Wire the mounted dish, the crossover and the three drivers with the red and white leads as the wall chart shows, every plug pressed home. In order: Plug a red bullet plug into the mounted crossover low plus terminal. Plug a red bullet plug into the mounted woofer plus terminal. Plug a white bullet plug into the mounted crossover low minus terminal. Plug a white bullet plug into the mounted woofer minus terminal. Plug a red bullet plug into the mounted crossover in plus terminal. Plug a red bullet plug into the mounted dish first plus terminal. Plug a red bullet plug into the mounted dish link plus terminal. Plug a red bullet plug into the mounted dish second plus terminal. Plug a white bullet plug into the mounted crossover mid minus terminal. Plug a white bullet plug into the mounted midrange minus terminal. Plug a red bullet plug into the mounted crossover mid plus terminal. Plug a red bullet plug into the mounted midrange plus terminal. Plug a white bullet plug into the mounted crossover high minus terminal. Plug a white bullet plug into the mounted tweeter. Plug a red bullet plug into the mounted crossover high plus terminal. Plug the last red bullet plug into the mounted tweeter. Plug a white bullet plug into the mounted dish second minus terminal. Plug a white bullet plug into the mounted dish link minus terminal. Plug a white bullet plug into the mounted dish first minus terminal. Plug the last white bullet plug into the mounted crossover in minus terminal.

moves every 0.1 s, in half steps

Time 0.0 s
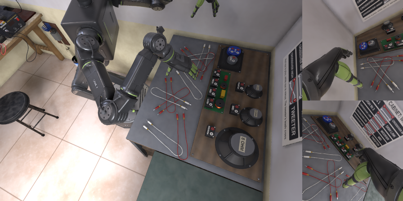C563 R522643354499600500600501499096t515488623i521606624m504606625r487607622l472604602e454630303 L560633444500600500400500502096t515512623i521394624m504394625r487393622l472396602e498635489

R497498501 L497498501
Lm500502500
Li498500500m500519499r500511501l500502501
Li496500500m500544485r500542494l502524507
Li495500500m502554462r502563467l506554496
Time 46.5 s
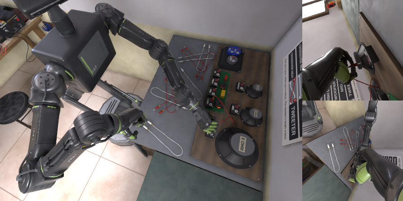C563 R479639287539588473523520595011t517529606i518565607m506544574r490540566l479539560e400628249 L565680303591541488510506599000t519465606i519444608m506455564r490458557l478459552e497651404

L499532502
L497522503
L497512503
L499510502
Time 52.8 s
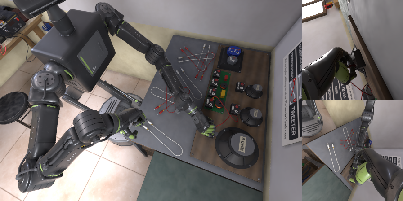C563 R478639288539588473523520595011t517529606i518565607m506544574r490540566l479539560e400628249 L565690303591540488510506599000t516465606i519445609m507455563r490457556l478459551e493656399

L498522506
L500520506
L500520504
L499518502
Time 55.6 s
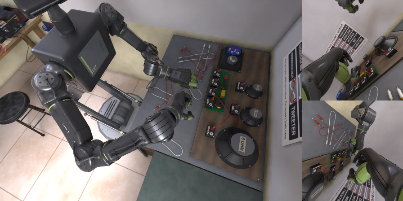C563 R527636306576565509479512597011t517529606i518565607m506544574r490540566l479539560e437637265 L538658346565576497431561539010t517471606i517435607m507456574r490459566l479461559e483676423

L518476568468450526500e502494473
L528484563468450526500
L537488563468452526500
L546490562469452524500
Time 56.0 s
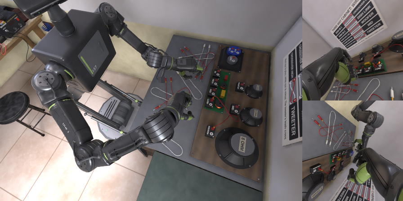C563 R527636306576565509479512597011t517529606i518565607m506544574r490540566l479539560e437637265 L543655360550587497413550497010t517471606i517435607m507456574r490459566l479461559e483675418

L554492563467454523500
L565496563464456524500
L573498566462458525500e523474486
L576494574459464527500
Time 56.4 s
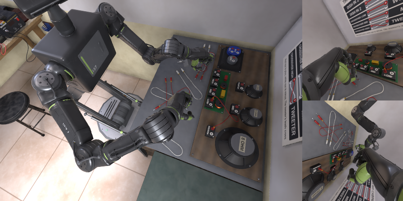C563 R527636306576565509479512597011t517529606i518565607m506544574r490540566l479539560e437637265 L556654373535593487413527458010t517471606i517435607m507456574r490459566l479461559e486671413

L573490581457472526500
L548490567466484521500
L525488549475494514500e522482520
L508490527e515490521
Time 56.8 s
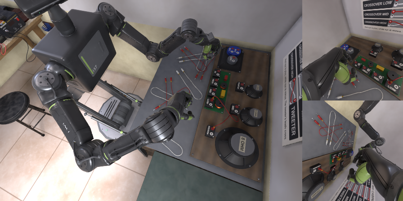C563 R527637306576565509479512597011t517529606i518565607m506544574r490540566l479539560e437637265 L567653385522592467418500443010t517471606i517435607m507456574r490459566l479461559e491666415

L502494512497500501500
L497498501500500500500
hold
hold
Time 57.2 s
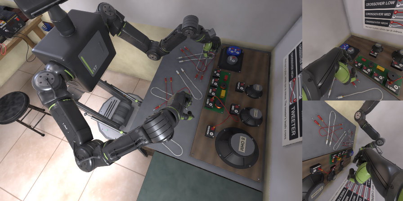C563 R527636306576565509479512597011t517529606i518565607m506544574r490540566l479539560e437637265 L567652386522591466418498443010t517471606i517435607m507456574r490459566l479461559e492665416

hold
B498497500
B493488500
B485476500
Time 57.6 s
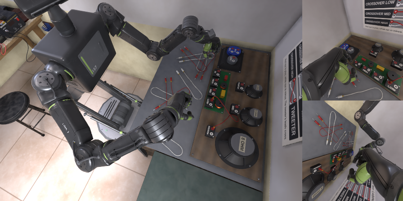C563 R526637306575565509478512597011t517529606i518565607m506544574r490540566l479539560e435637264 L566653386521591465418498443010t517471606i517435607m507456574r490459566l479461559e490666414

L491492494 B478465501
B472456501
B469450501
B468448501
